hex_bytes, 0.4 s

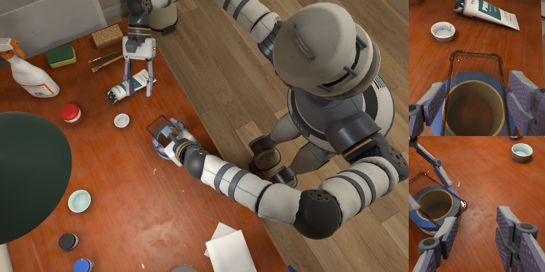R -202 721 444, -9 67 -73, -99 0 12, 44. L -124 793 328, -46 65 61, 71 -14 69, 69. Camera 887, -1 93 38, 100 1 0

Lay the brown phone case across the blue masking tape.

800800800800800800A2776B7F088280080080080D
